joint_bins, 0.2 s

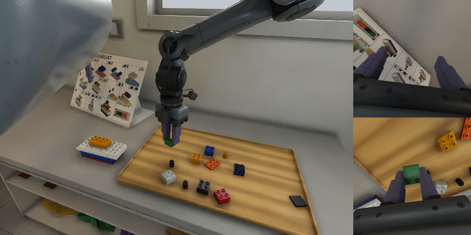R joints 81 49 -114 113 -64 -17 17, 375 -244 84, 0 0 -100, -71 -70 0, 30. L joints 43 -10 -3 66 -16 -110 24, 632 113 209, 0 0 -100, 0 100 0, 94. Torso joints 684. Base. Camera -158 -197 451, 87 -10 -47, -11 -99 2

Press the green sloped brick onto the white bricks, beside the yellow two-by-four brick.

125 116 136 128 120 127 171 47 128 128 128 128 128 128 128 255 128 128 128 128
